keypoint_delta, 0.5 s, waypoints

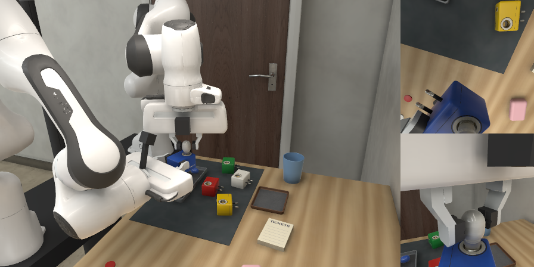R -73 350 681, 68 -8 73, 73 -1 -68, 45. L -45 315 705, 0 100 -1, 100 0 -9, 29. Camera 577, -1 38 93, 100 3 0

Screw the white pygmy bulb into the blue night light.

R500500500507500493492500507 L499500500480501543521500455
